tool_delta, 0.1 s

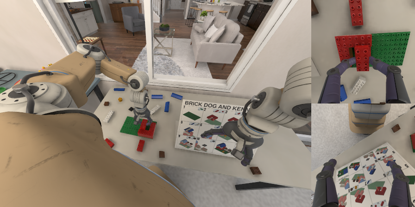R 247 396 133, 0 100 0, -74 0 67, 126, tips 0 -74 146, 0 74 147. L -75 563 337, 0 100 0, -97 0 23, 25, tips 0 19 145, 0 -22 146. Base. Head 42 48. Camera 639, 0 75 67, 100 0 0

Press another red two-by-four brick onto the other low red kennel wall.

R500500500500500500500 L500500500500500500485t500472486i500543475 B500500500 E499500
